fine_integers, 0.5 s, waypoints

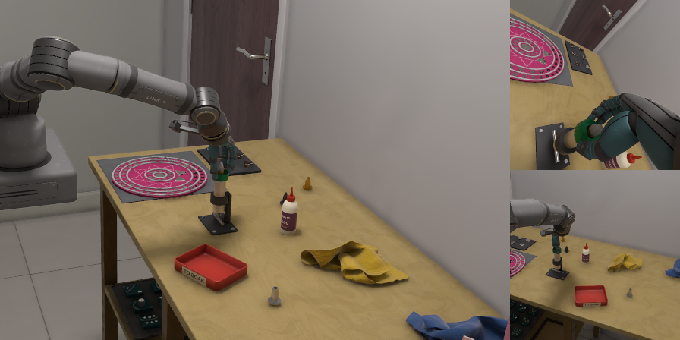R 486 -181 936, 0 -2 -100, 79 61 -1, 31, tips 14 17 104, 20 60 105, 5 60 105. Base. Camera -109 -1623 1618, 39 83 -39, 91 -40 7
48591,-18069,93593,13772,28183,-256,3056,1358,1684,10428,2033,5994,10516,464,6007,10525,0,0,0

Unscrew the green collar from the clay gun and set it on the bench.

48618,-18173,93699,-2791,31271,-3,1546,1285,3431,10027,1915,5178,10335,474,5310,10324,-1,-6,-2
